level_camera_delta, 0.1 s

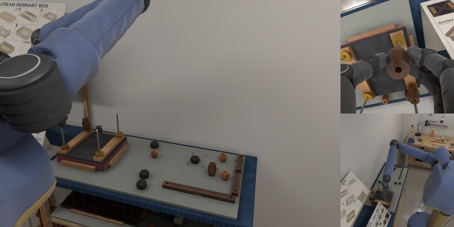R -500 559 1163, 2 100 -2, -79 3 61, 29, tips 0 -27 176, 15 24 178, -15 25 178. Base. Camera 801, 0 41 91, 100 -1 0

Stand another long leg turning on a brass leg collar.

R502518498503500503485t500508498i500494498m500494498 B500500500
